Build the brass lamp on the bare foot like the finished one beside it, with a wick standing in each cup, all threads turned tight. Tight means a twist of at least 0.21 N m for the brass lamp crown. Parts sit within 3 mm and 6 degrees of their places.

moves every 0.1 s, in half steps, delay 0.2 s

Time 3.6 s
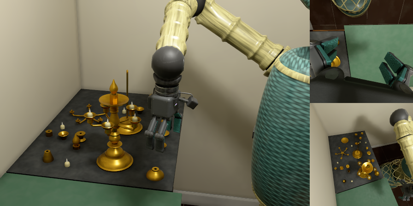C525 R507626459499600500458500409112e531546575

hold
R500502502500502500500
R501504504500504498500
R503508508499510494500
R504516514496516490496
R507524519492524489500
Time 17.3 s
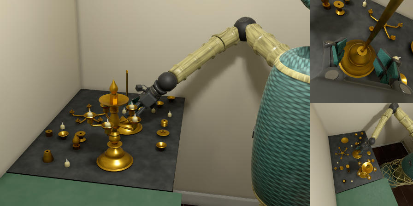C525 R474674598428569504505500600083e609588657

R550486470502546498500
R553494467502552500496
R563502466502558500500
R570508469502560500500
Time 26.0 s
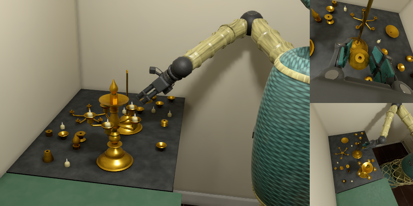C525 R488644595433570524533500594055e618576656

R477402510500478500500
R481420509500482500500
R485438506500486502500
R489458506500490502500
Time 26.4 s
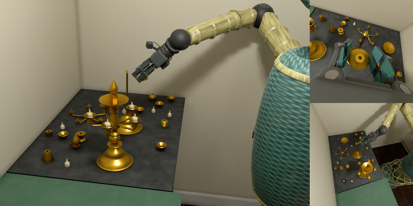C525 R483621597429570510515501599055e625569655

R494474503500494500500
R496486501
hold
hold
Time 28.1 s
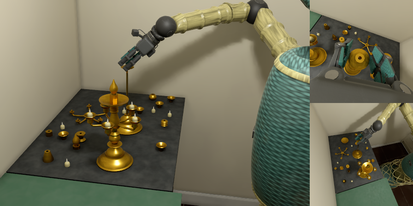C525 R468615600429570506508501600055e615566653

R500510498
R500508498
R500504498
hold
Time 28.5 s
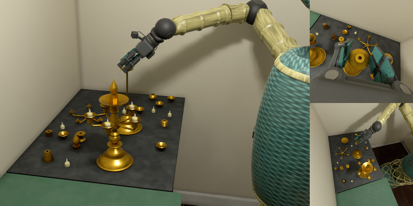C525 R468617600429570506508501600055e614566653

R500500498
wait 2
R502504500
R502510500
R500522498
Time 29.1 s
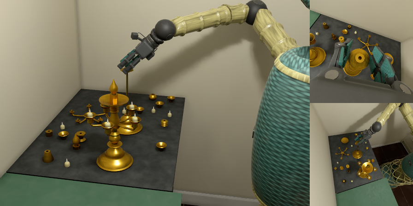C525 R468618600428570506508501600055e614567653

R500534498
R500548498
R500556500
R500568500e489534508
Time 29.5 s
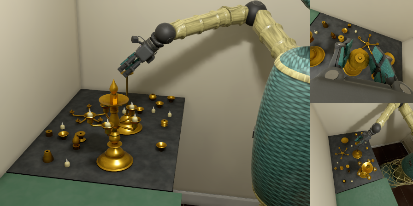C525 R468624600428570506508500600055e613569654

R500578498
R502582498
R502582498
R502582498
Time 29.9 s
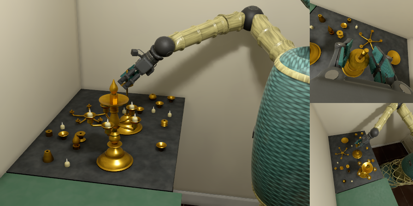C525 R468640600429570506508500600055e611577655

R502582500
R502572500
R500562498
R500548498
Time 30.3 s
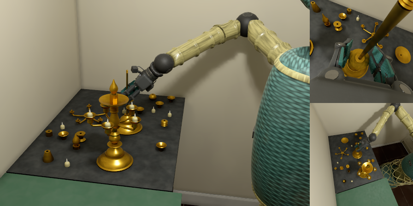C525 R468658600429570506508500600055e607584656

R502538498e494526503
R502524500e498518502
R500514500500500500517e500510502
hold
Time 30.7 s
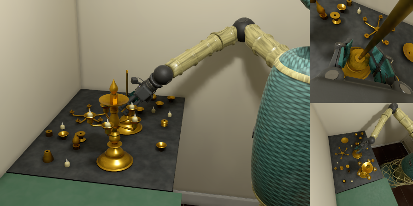C525 R468669600428570506508500600055e605590656

hold
hold
hold
hold
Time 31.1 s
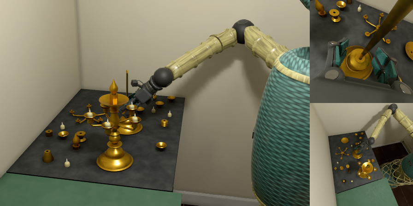C525 R468670600428570506508500600072e605590656

R504498497
R510494498
R518488499500502500500
R524484498500504500500
R532482499500512500500
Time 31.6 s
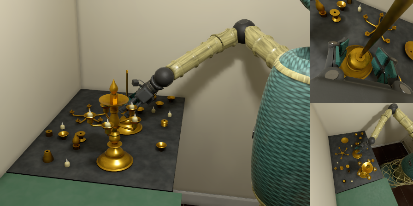C525 R470669600428570506509500600072e607590657

R539478502502520500497
R543476503502528500500
R546478511500536500500
R545486525500544498500
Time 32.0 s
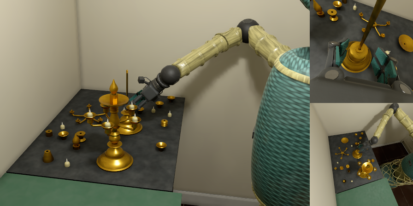C525 R478664600430569516523500597069e612589658

R541492542500552498500
R534498561502558500500
R529504578502562500497
R523510596502562498500e484508499
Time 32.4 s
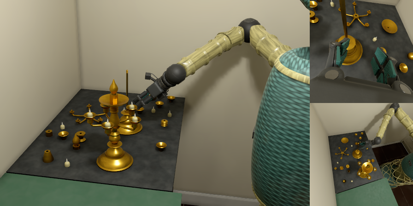C525 R487662609441570540557501582069e612589658

R520514610502560498500e486512498
R517518621502558500500e494512501
R516522623502556500500e494512501
R516524627502552498500e494514501
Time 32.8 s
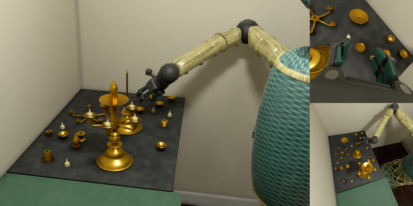C525 R491664629461570560584501554066e610590658

R514526625502546498497e494516501
R515528619502540500500
R515526607502534500500
R513522591500526500500
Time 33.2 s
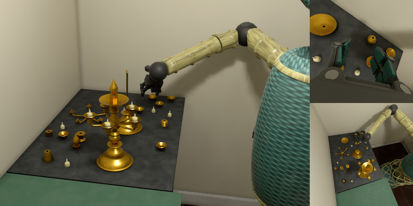C525 R495670659488570570598500517063e610594658

R510518573500520500500
R509514557502514500500
R506510539502510500500
R501504520
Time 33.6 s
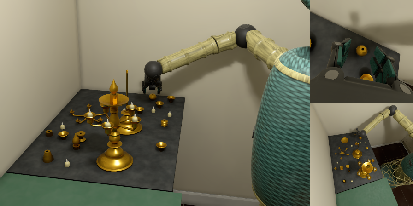C525 R497674675499570571600500502063e609596658

R499500504
hold
hold
hold
R502502502500502500500
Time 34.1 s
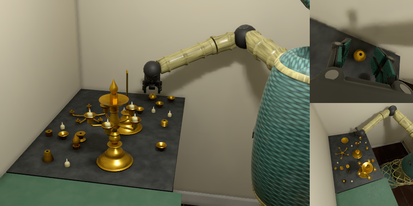C525 R498675679501570572600500499063e609597658

R503504506500504500500
R503512508500504500500
R504520510500504500500
R504528512500504500500
R504532514500504500500
